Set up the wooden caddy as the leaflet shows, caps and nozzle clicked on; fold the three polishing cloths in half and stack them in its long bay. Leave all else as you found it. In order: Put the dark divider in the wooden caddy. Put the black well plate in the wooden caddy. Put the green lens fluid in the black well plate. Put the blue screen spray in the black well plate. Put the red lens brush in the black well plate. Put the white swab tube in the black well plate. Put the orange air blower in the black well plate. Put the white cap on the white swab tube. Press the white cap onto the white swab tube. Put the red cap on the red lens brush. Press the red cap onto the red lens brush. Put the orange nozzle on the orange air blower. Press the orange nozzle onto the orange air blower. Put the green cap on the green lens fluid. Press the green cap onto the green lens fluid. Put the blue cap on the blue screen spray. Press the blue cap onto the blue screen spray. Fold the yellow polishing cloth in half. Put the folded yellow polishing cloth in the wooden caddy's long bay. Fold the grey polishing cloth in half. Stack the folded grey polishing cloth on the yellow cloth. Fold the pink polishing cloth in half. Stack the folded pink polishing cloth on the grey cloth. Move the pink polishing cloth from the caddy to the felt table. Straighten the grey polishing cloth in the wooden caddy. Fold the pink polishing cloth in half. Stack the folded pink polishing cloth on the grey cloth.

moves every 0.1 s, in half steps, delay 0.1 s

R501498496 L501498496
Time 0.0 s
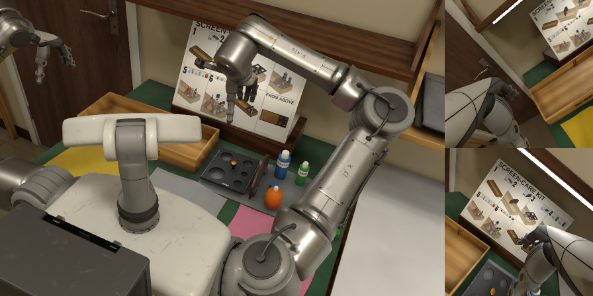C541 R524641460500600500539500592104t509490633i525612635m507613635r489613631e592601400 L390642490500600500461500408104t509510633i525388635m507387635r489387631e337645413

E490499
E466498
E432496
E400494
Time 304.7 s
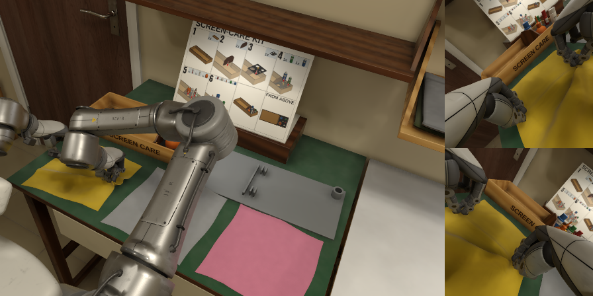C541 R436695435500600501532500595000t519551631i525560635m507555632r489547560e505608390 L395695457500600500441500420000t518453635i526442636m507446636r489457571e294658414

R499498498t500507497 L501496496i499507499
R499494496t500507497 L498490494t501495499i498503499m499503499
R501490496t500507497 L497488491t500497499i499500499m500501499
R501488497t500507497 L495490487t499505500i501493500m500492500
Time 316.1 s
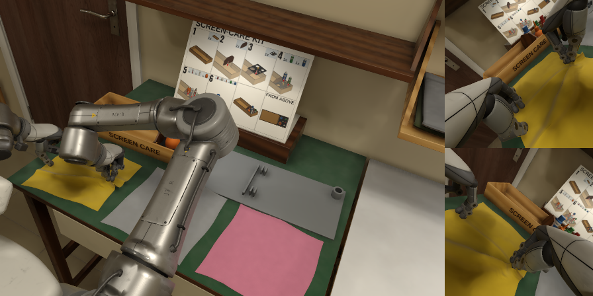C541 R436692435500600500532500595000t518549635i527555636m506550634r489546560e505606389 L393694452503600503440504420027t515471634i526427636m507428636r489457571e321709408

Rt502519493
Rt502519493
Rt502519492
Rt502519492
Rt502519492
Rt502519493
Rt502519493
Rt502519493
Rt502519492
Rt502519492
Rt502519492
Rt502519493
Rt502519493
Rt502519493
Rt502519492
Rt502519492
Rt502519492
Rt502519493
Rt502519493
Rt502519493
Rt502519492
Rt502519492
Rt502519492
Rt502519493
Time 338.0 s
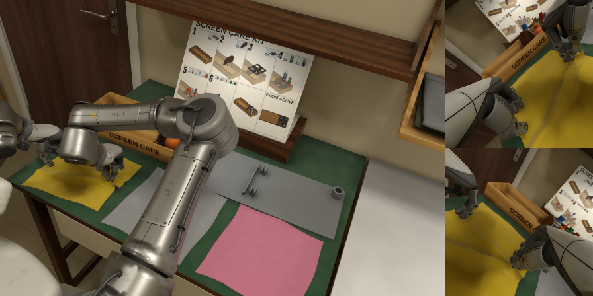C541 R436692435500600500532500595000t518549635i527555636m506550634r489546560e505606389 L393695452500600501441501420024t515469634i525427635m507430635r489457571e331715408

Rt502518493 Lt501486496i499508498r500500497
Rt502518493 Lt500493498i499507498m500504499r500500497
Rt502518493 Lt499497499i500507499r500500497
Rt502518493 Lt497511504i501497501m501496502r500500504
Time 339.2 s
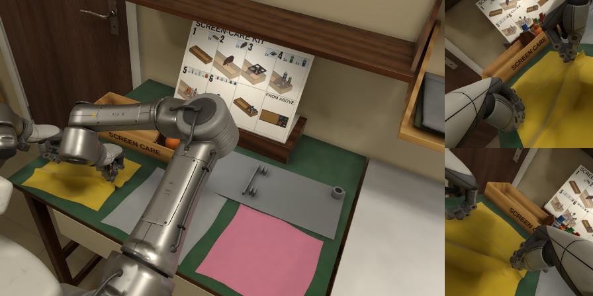C541 R436692435500600500532500595000t518549635i527555636m506550634r489546560e505606389 L393696452502600502441502420000t519449629i524435633m507441632r489456567e331715407

Rt502518493 Lt497512505i501495502m500496503r500500505
Rt502518493 Lt498505502i501499501m500499501r500500504
Rt502518493 Lt499506502i501497501m500499501r500500505
Rt502518493 Lt500497499i500501500m500502499r500500499
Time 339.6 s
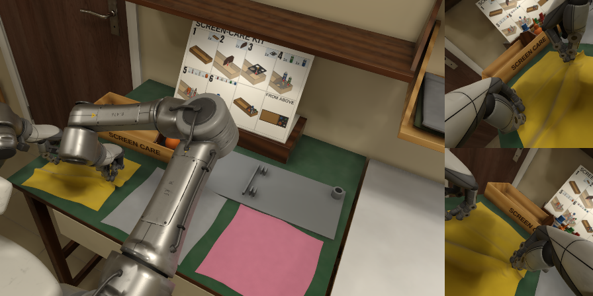C541 R436692435500600500532500595000t518549635i527555636m506550634r489546560e505606389 L393696452501600502441502420002t518455632i525435634m507440634r489456570e331715407

Rt502518493 Lt500490497i500504499m499505498r500500497
Rt502518493 Lt500489496m499506498
Rt502518493 Lt500492497i500504499r500500497
Rt502518493 Lt499495498i499504499m500503499r500500497
Rt502518493 Lt498511505i500495502m501496503r500500505
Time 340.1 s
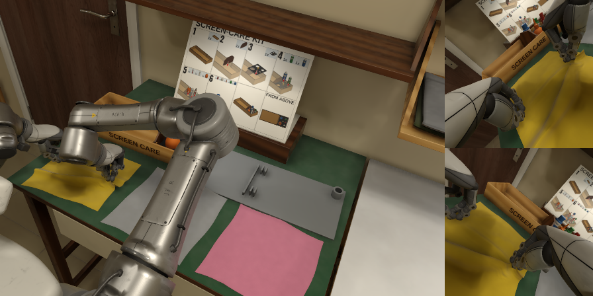C541 R436692435500600500532500595000t518549635i527555636m506550634r489546560e505606389 L393696452502600502441502420000t519448630i525436634m506444633r489456566e331715407

Rt502518493 Lt498506503i500498501m501498502r500500505
Rt502518493 Lt499498500i500502500m500502500r500499501
Rt502518493 Lt499505502i501499501m500499501r500500501
Rt502518493 Lt500502502i501501501m500502501
Rt502518493 Lt500501502i501501501m500502501
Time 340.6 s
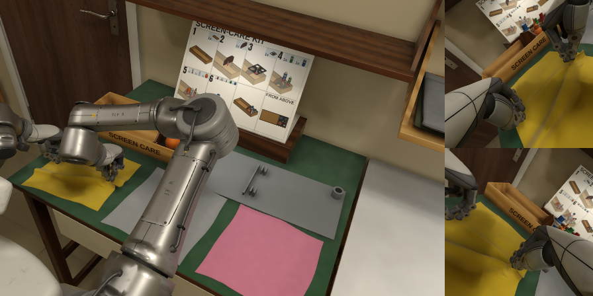C541 R436692435500600500532500595000t518549635i527555636m506550634r489546560e505606389 L393696452501600502441502420000t518452633i525436634m506444634r489456570e331715407

Rt502518493 Li500502501m500503501
Rt502518493 Lt500499501i500504501m500504501
Rt502518493 Li500505500m500504500
Rt502518493 Li500506500m501500500
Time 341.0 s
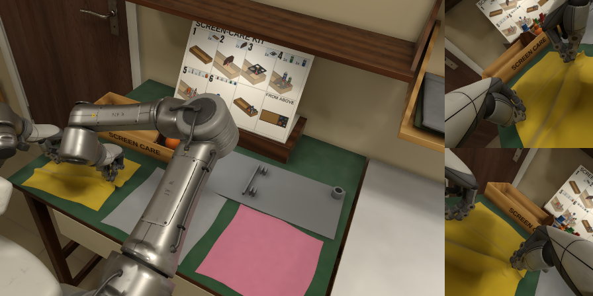C541 R436692435500600500532500595000t518549635i527555636m506550634r489546560e505606389 L393695452501600502441502420000t518451635i525438636m507446636r489457571e331715407

Rt502518493 Li500503499m500501499
Rt502518493 Lt501492497i499506498m500504498r500500499
Rt502518493 L501508496t501485494i498509496m499508496r500500497
Rt502518493 Lt502482493i498511496m499509496
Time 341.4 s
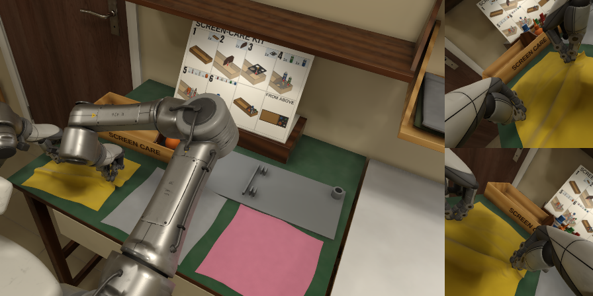C541 R436692435500600500532500595000t518549635i527555636m506550634r489546560e505606389 L393695453502600502441503419000t519449634i526439636m507447635r489457570e331715407

Rt502518493 Lt501484494r500500497
Rt502518493 Lt501485494m499508496r500500497
Rt502518493 Lt501485494r500500497
Rt502518493 Lt501485494r500500497
Rt502518493 Lt501485494r500499497
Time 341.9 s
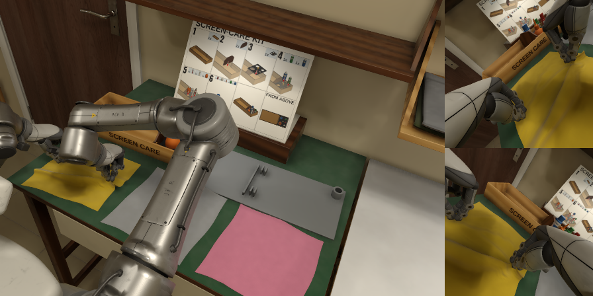C541 R436692435500600500532500595000t518549635i527555636m506550634r489546560e505606389 L393695453502600502441503419000t519448634i526439636m507448635r489457566e331715407

Rt502518493 Lt501485494r500499497
Rt502518493 Lt501485494r500499497
Rt502518493 Lt501485494r500499498
Rt502518493 Lt501485494
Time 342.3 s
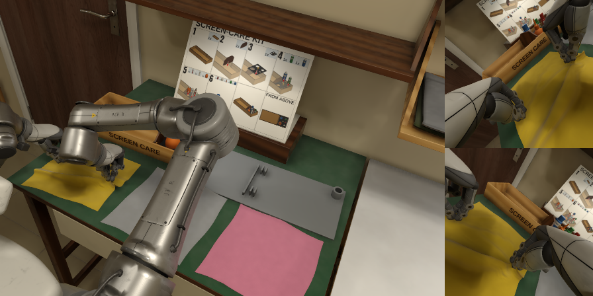C541 R436692435500600500532500595000t518549635i527555636m506550634r489546560e505606389 L393695453502600502441503419000t519448634i526439636m507448635r489455562e331715407

Rt502518493 Lt501485494r500498499
Rt502518493 Lt501485494
Rt502518493 Lt501485494
Rt502518493 Lt501485494
Rt502518493 Lt501485494
Rt502518493 Lt501485494
Rt502518493 Lt501485494
Rt502518493 Lt501485494
Rt502518493 Lt501485494
Rt502518493 Lt501485494
Rt502518493 Lt501485494
Rt502518493 Lt501485494
Rt502518493 Lt501485494
Rt502518493 Lt501485494
Rt502518493 Lt501485494
Rt502518493 Lt501485494
Rt502518493 Lt501485494
Rt502518493 Lt501485494
Rt502518493 Lt501485494
Rt502518493 Lt501485494
Rt502518493 Lt501485494
Rt502518493 Lt501485494
Rt502518493 Lt501485494
Rt502518493 Lt501485494
Rt502518493 Lt501485494
Rt502518493 Lt501485494
Rt502518493 Lt501485494
Rt502518493 Lt501485494
Rt502518493 Lt501485494
Rt502518493 Lt501485494
Rt502518493 Lt501485494
Rt502518493 Lt501485494
Rt502518493 Lt501485494
Rt502518493 Lt501485494
Rt502518493 Lt501485494
Rt502518493 Lt501485494
Rt502518493 Lt501485494
Rt502518493 Lt501485494
Rt502518493 Lt501485494
Rt502518493 Lt501485494
Rt502518493 Lt501485494
Rt502518493 Lt501485494
Rt502518493 Lt501485494
Rt502518493 Lt501485494
Rt502518493 Lt501485494
Rt502518493 Lt501485494
Rt502518493 Lt501485494
Rt502518493 Lt501485494
Rt502518493 Lt501485494
Rt502518493 Lt501485494
Rt502518493 Lt501485494
Rt502518493 Lt501485494
Rt502518493 Lt501485494
Rt502518493 Lt501485494
Rt502518493 Lt501485494
Rt502518493 Lt501485494
Rt502518493 Lt501485494
Rt502518493 Lt501485494
Rt502518493 Lt501485494
Rt502518493 Lt501485494
Rt502518493 Lt501485494
Rt502518493 Lt501485494
Rt502518493 Lt501485494
Rt502518493 Lt501485494
Rt502518493 Lt501485494
Rt502518493 Lt501485494
Rt502518493 Lt501485494
Rt502518493 Lt501485494
Rt502518493 Lt501485494
Rt502518493 L502506499t501485494e488490502
Rt502518493 L505504502497502503500t501485494e482484509
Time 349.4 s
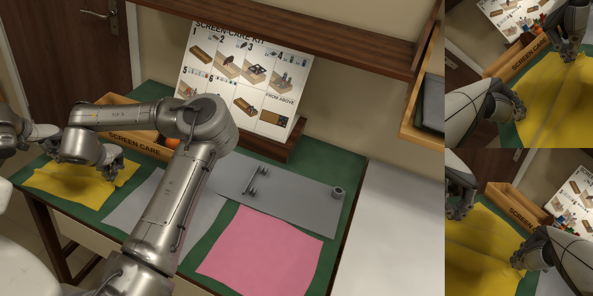C541 R436692435500600500532500595000t518549635i527555636m506550634r489546560e505606389 L393695453502600502441502419000t519448634i526440636m507448635r489453560e330714407

Rt502518493 L506502506t501485493e481480513
Rt502518493 L508502512497500503500t501484493e483480512
Rt502518493 L510502516t502484493e485480512
Rt502518493 L510502516t502483494e484482510
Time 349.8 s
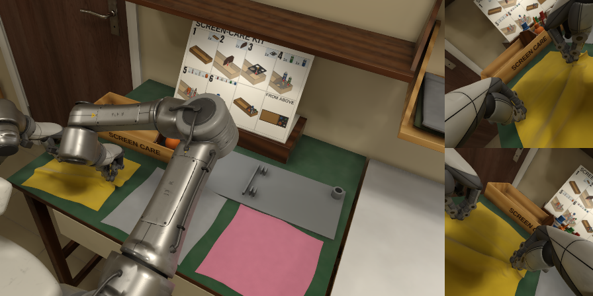C541 R436692435500600500532500595000t518549635i527555636m506550634r489546560e505606389 L395695455500600500440500420000t519450634i526442635m507449635r489453560e327710410

Rt502518493 L510502516t502483493e484482510
Rt502518493 L510502516t502483493e484482508
Rt502518493 L509502514t502483493e486482507
Rt502518493 L508502512t502483493e485484505
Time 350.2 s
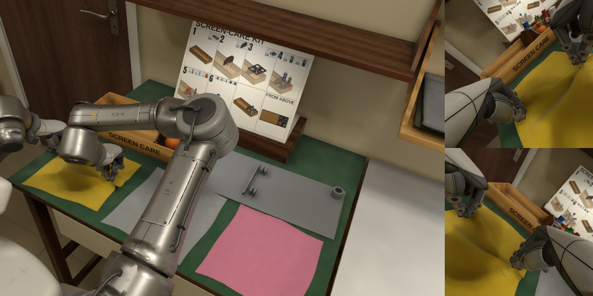C541 R436692435500600500532500595000t518549635i527555636m506550634r489546560e505606389 L396695458500600500440500420000t519450634i526442635m507449634r489453560e324706413

Rt502518493 L507502508t502483493e483484506
Rt502518493 L504502505t502483493e482484504
R501496497t502518493 L503500501t502483493e480482503
R501494497t502518493 L503498501t502483493e480480503
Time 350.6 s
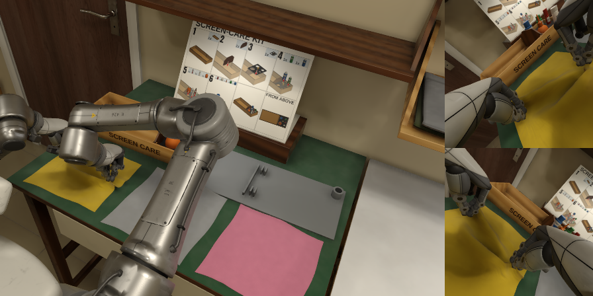C541 R436692435500600500532500595000t518549635i527555636m506550634r489546560e505606389 L397695460500600500440500420000t519449634i526442635m507449634r489453560e322703414

R501492497t502518493 L502494499t502483493e480480505
R501492497t502518493 L501490497t502484494e483480506
R501490497t502518493 L501488497t501484493
R499488498t502518493 L501488497t501486494i498508497m499505497
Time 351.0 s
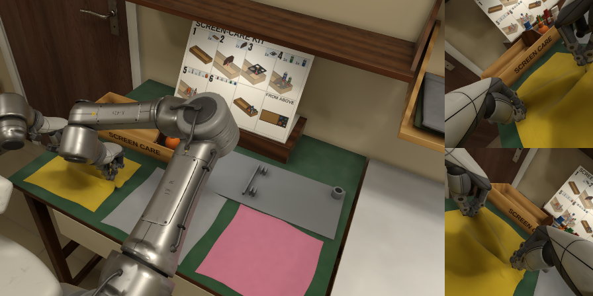C541 R436690435500600500532500595000t518549635i527555636m506550634r489546560e505605388 L397694460500600500440500420000t519449634i526441636m507449635r489453560e318698415

R499488498t502518493 L499490496t499501499i499496499m500492500r500502503e491488503
R501490497t502518493 L498490494t495525502i500480501m501473502r500503507e482480504
R501490497t500497499i498500499m501505501r500499504 L500490494t494537500i501475500m501469501r500502507e480478503
R501490497t499496499m500505501r500498507 L499490492t494535500i500476500m500470501r500501506e484480502
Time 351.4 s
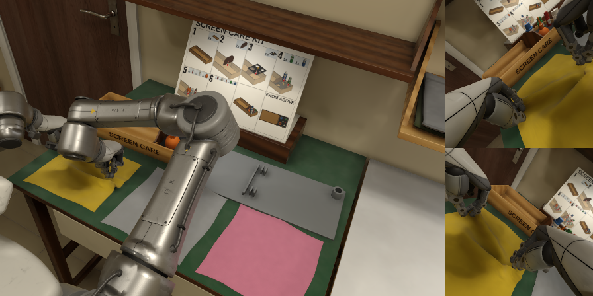C541 R436688435500600500532500595000t518549635i527556636m506551635r489546561e505604388 L397692459500600500440500420027t515469636i526424636m507427636r489456566e315694416

R501490497i499500499r500498508 L499492490r500501505e489490500
R501490497t500500499i500498499m500501500 L499494490e493498498
R501490497t501503499i500497499r500500501 L499494490r500500502
R501490497m500499500r500500499 L499494490
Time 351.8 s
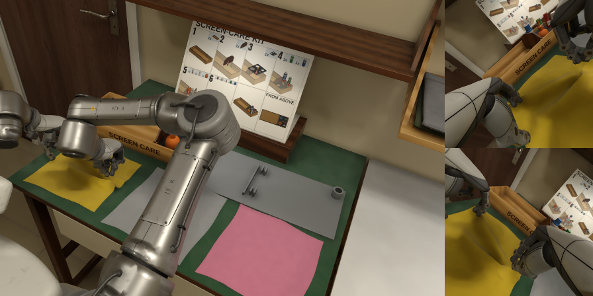C541 R436687435500600500532500595000t518546634i527556635m506554635r489544568e506603387 L397691458500600500440500420061t512488634i526411636m507411636r489457571e313692416

R501490497r500500498 L499496490
R502490499r500500498 L497496491
L497496492
R501496497
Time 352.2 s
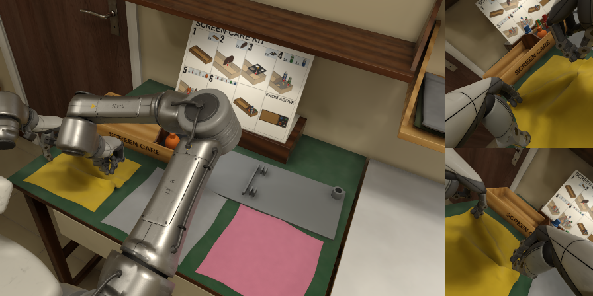C541 R436685435500600500532500595000t518547634i527556635m506553635r489544566e506602387 L396691456500600500440500420061t512488634i526411636m507410636r489457571e312692416

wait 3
Rt500499500i500501500m501503500
R501502496500502500500t498487501i500512501m501515501r500500503
Rt496476501i500522501m500524501r500499505
R501504496502502499500t496476500i500522500m500523500
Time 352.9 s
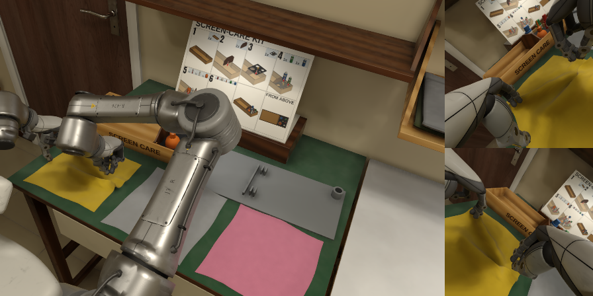C541 R436685435500600500533500595000t517544634i527559636m507558635r489544566e506602387 L396691456500600500440500420061t512488634i526411636m507410636r489457571e312692416

R501504496502502499500i499514499
R501504496502502499500t499494499i498505499r500500501
R501502496t500499500
R502502495500502500500
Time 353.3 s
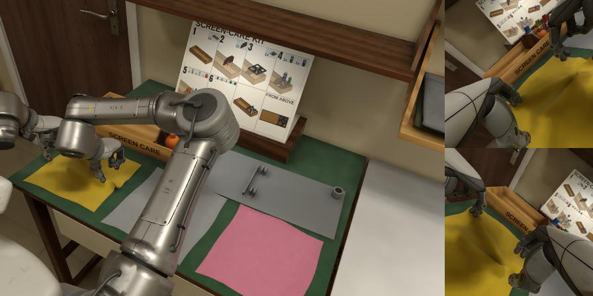C541 R436687434500600501534499594043t514521634i526580635m507580635r489543571e505602387 L396691456500600500440500420061t512488634i526411636m507410636r489457571e313692416

hold
R501502497500502500500
R501502497502502499500
R501504496
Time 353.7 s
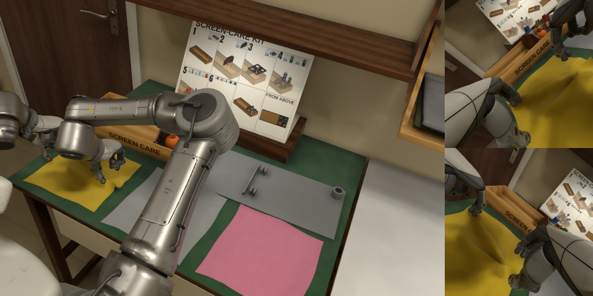C541 R437687434500600501535499594043t514521634i525580635m507581635r489543571e504603388 L396691456500600500440500420061t512488634i526411636m507410636r489457571e313692416

R501506496
R501512497
R502518499
R501520497 L501498497
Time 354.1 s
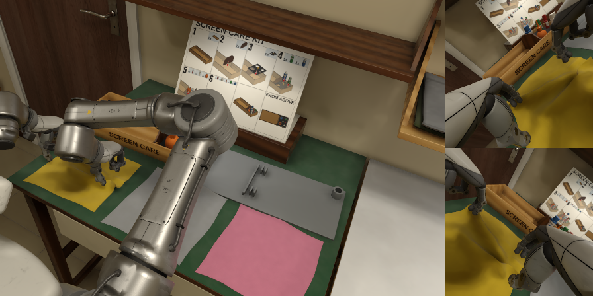C541 R436689434501600502536498593043t514521634i525580635m507581635r489543571e504603388 L396691456500600500440500420061t512488634i526411636m507410636r489457571e313692416

R501520497
R501518497
R501518497
R499514498
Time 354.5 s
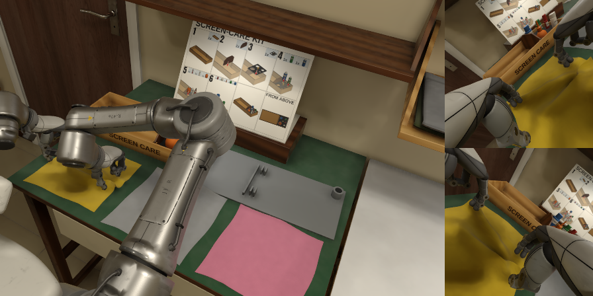C541 R437694434501600502536498593043t514521634i525580635m507581635r489543571e503607390 L396691456500600500440500420061t512488634i526411636m507410636r489457571e313692416

R499508498
hold
L501498497
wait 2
Rt500501500
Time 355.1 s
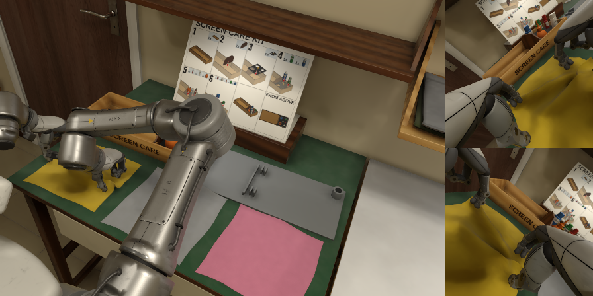C541 R437695434501600501535499594043t514521634i525580635m507581635r489543571e503607390 L396691456500600500440500420061t512488634i526411636m507410636r489457571e313692416

Rt501508499i500497500m500497500r500500499
Rt501514498i500493499m500494499r500500497
Rt501519496i500491498m500492498
Rt501516496i499492498m500493498r500500497
Rt500508498i500495499m500495499r500500497
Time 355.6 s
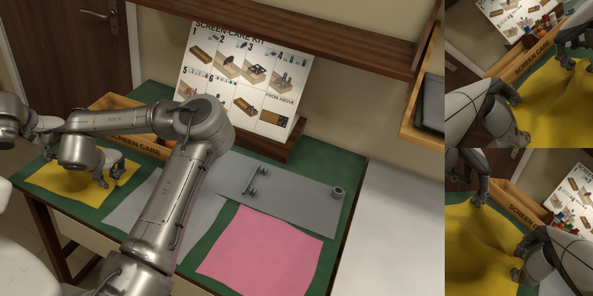C541 R436696434501600501535499593018t517538631i525571634m507573633r489543568e503607390 L396691456500600500440500420061t512488634i526411636m507410636r489457571e313692416

Rt499499501i500499501m500498501r500500497
R501498497t498497502m500500501r500501497
Rt498496502r500501497
Rt499497501r500500499
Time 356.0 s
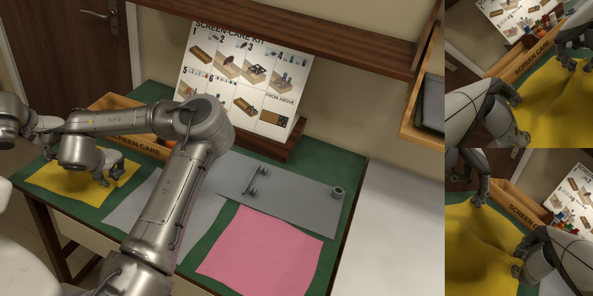C541 R436696434501600502535498593017t517537632i525570634m507571634r489544564e503607390 L396691456500600500440500420061t512488634i526411636m507410636r489457571e313692416

Rt499495502i500502501m500501501r500499503
Ri501503501m500502501r500499508
Rt499492502i501502501m500500501
Rt499496501i501499500m500498500
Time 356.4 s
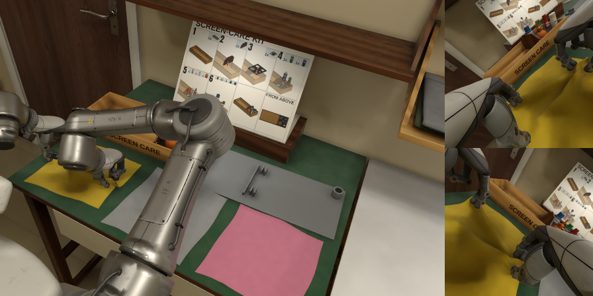C541 R437695434501600502536498593021t516535633i526572635m507572635r489543570e503607390 L396691456500600500440500420061t512488634i526411636m507410636r489457571e313692416

Rt500501500i500498500m500499500
Rt500508498i499495499m500496499r500501497
Rt501514496i499493498m500494498r500500497
Rt501514496i499493498m500493498r500500497
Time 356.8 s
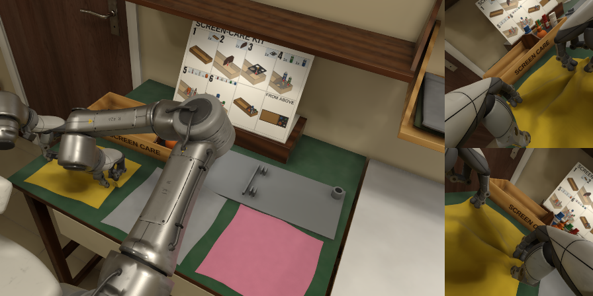C541 R437696434501600502536498593010t517541632i525567634m507568634r489544569e503607390 L396691456500600500440500420061t512488634i526411636m507410636r489457571e313692416

Rt500509497r500500497
Rt499505499i499497499m500497499r500500497
Rt499503500i500497500r500500497
Rt499500500i500499500m499500500r500501497
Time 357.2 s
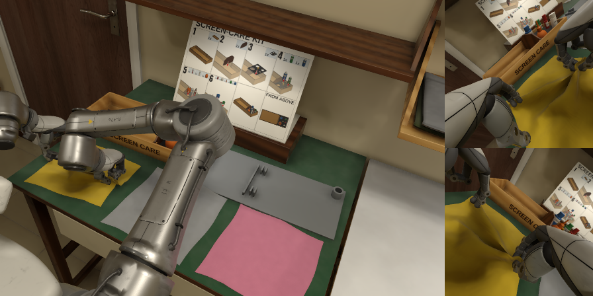C541 R437696434501600502536498593001t518547631i525564634m507564633r489544566e503607390 L396691456500600500440500420061t512488634i526411636m507410636r489457571e313692416

Rt499498501m500500501r500501497
Rt499496501m500501501r500501497
Rt498495502i500501501r500501498
Rt499495502m500502501r500501500
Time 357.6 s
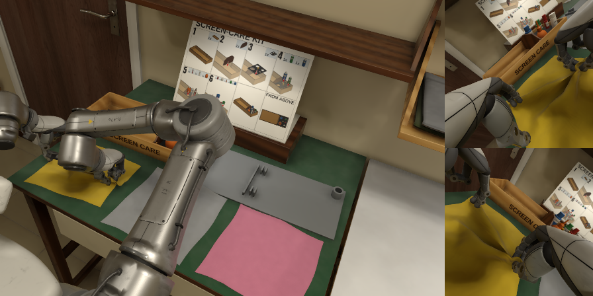C541 R437696434501600502536498593004t518544632i525564634m507565634r489545562e503607390 L396691456500600500440500420061t512488634i526411636m507410636r489457571e313692416

Rr500500502
Rr500499503
Rt499498501r500499503
Rr500499503
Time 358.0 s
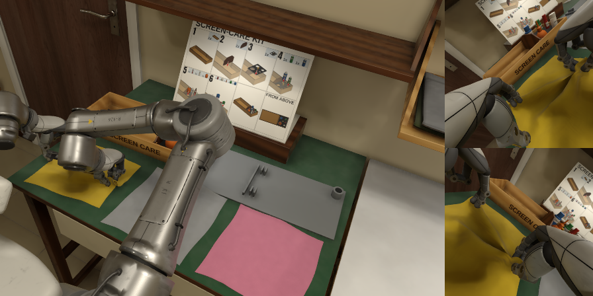C541 R436695434501600502536498593007t517542633i525564635m507566635r489544565e503607390 L396691456500600500440500420061t512488634i526411636m507410636r489457571e313692416

Rt499497501r500500503
Rt499496501i501500501m500499501r500499506
Rt499498501i501502501m500501501
Rt500504499i500498499m500497499r500500502
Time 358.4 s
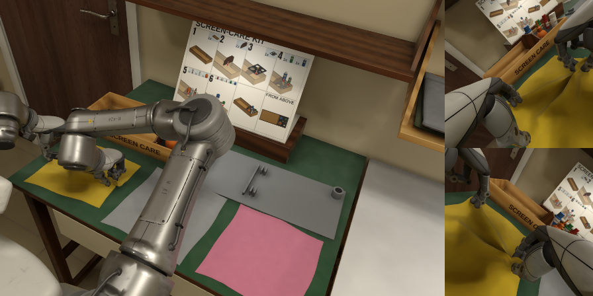C541 R437695434501600502536498593008t517541634i525564635m507566635r489543571e503607390 L396691456500600500440500420061t512488634i526411636m507410636r489457571e313692416

Rt501512496i499495498m500494497r500500497
Rt501514495i499493498m500493497
Rt501511496r500500497
Rt500511496r500500497
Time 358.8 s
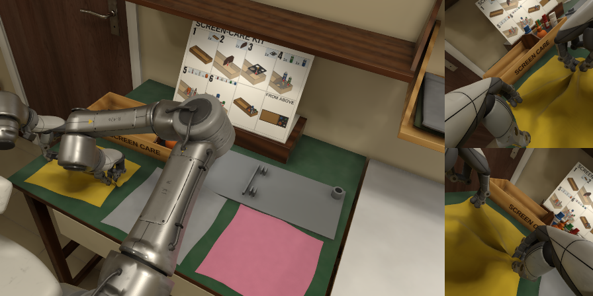C541 R437695434501600502536498593000t518546632i525562635m507562633r489543568e503607390 L396691456500600500440500420061t512488634i526411636m507410636r489457571e313692416

Rt500511496m499496499r500500497
Rt501511496i499494498r500501497
Rt501511496r500501497
Rt501511496m500495498r500501497
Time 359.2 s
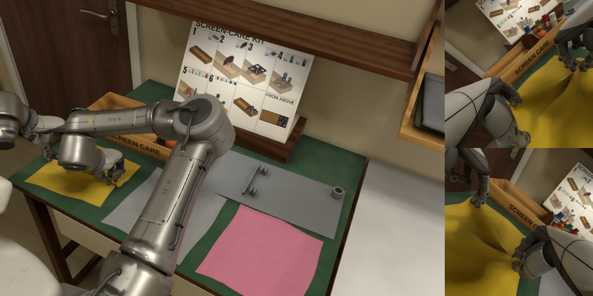C541 R437695434501600502536498593000t518546633i525562635m506562634r489544564e503607390 L396691456500600500440500420061t512488634i526411636m507410636r489457571e313692416

Rt501511496r500501497
Rt501512496
Rt501512496r500501498
Rt501512496i499493498r500501499
Rt501512495
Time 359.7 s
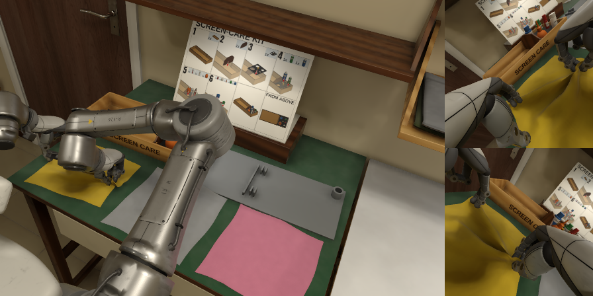C541 R436695434501600502536498593000t518546633i525562635m506562634r489546560e503607390 L396691456500600500440500420061t512488634i526411636m507410636r489457571e313692416

R501496497t501512495r500501500
R502492499t501512495
R502484499t501512495
R501478497t501512495
R501476497t501512495
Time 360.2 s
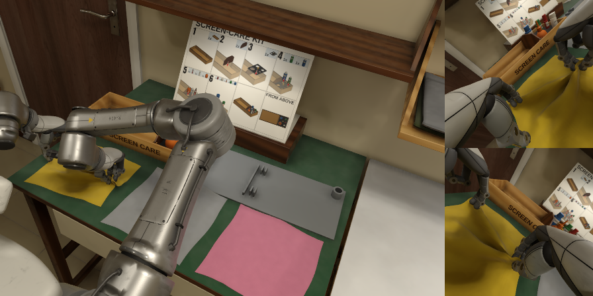C541 R437693434500600501536498593000t518546633i525562635m506562634r489547560e504606389 L396691456500600500440500420061t512488634i526411636m507410636r489457571e313692416

R500478500t501512495
R502478499t501512495
R502478499t501512495
R502484499t501512495
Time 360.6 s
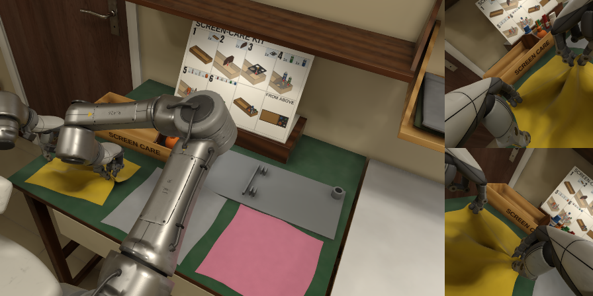C541 R437689434501600502536498593000t518546633i526562635m506562634r489547560e504603388 L396691456500600500440500420061t512488634i526411636m507410636r489457571e313692416

R501490497t501512496m500494498
Rt501512496
Rt501512495
Rt501513495i499492497
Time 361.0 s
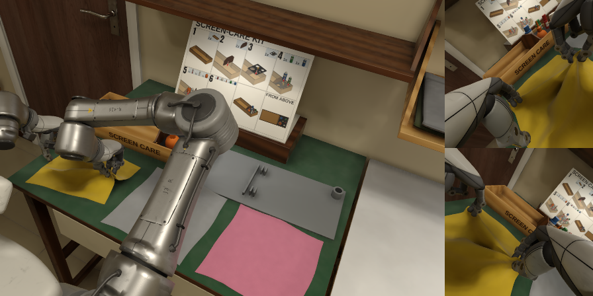C541 R437687434501600502536498593000t518546633i526562635m507562635r489547560e504603388 L396691456500600500440500420061t512488634i526411636m507410636r489457571e313692416

Rt501513495
Rt501513495
Rt501513495
Rt501513495
Rt501513495 L501502497502500499500
Rt501513495 L501506497
Rt501513495 L501512497501498497500
Rt501513495 L501514497501496497500
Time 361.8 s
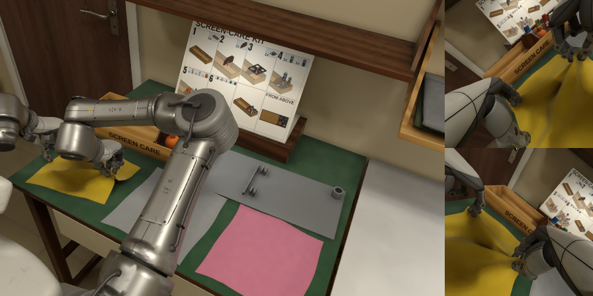C541 R437687434501600502536498593000t518546633i526562635m507562635r489547560e504603388 L396692456501600500441501419061t512488634i526411636m507410636r489457571e312694414

Rt501513495 L501516497504496499500
Rt501513495 L499514498504498499500
Rt501513495 L499510498
Rt501513495 L501506497502498499500
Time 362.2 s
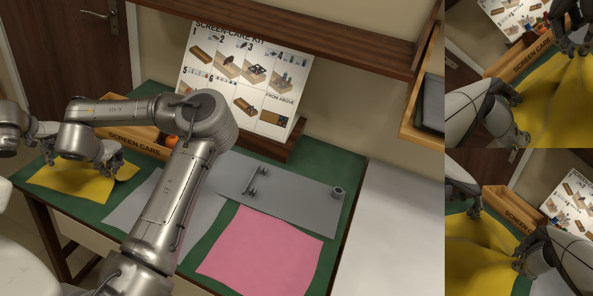C541 R437687434501600502536498593000t518546633i526562635m507562635r489547560e504603388 L396695456502600502442503418061t512488634i526411636m507410636r489457571e312696412

R500498500t501513495
Rt501513495
Rt501513495
Rt501513495
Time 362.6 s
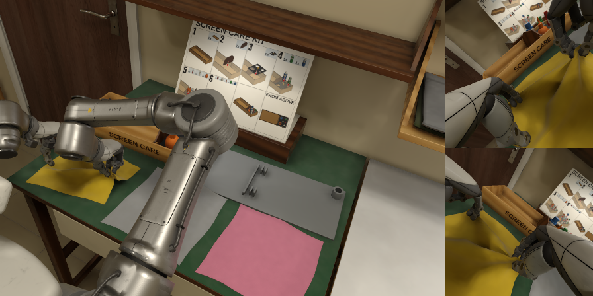C541 R437687434501600502536498593000t518546633i526562635m507562635r489547560e504603388 L396695456501600502443503418061t512488634i526411636m507410636r489457571e312696412

Rt501513495 Lt500498500i500502500m500502500
Rt501513495 Lt500493500i499503500m500504499r500500499
Rt501513495 Lt501486499i499506500m500507499r500500497
Rt501513495 Lt501481498i499508499m500508498
Rt501513495 Lt501481498i500507499m500507499r500500497
Rt501513495 Lt501485498i500506499m500506499r500500497
